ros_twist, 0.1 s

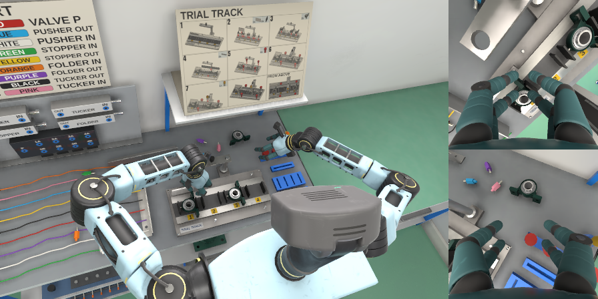R 522 -254 95, 45 33 -83, 49 -87 -8, 64, tips 18 -40 131, 19 40 131, -19 40 131, -19 -40 131. L 425 56 92, 1 -14 -99, -75 -66 9, 14, tips 19 15 131, 19 -15 130, -19 -15 130, -19 15 130. Base. Camera -2 256 1107, 46 -29 -84, -30 -94 15

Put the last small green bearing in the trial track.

right_twist: {linear: {x: 0.214, y: 0.092, z: -0.072}, angular: {x: -0.19, y: 0.44, z: -0.67}}
right_gripper: {position: 0.063}
right_thumb: {thumb_x: 0.000, thumb_y: 0.000, thumb_z: 0.000}
right_index: {index_x: 0.000, index_y: 0.000, index_z: 0.000}
right_middle: {middle_x: 0.000, middle_y: 0.000, middle_z: 0.000}
right_ring: {ring_x: 0.000, ring_y: 0.000, ring_z: 0.000}
left_twist: {linear: {x: 0.059, y: 0.214, z: -0.021}, angular: {x: 0.18, y: 0.10, z: 0.98}}
left_gripper: {position: 0.000}
left_thumb: {thumb_x: 0.000, thumb_y: 0.033, thumb_z: 0.017}
left_index: {index_x: 0.000, index_y: -0.051, index_z: 0.021}
left_middle: {middle_x: 0.000, middle_y: -0.049, middle_z: 0.021}
left_ring: {ring_x: 0.000, ring_y: 0.050, ring_z: 0.021}
cmd_vel: {linear: {x: 0.000, y: 0.000}, angular: {z: 0.00}}
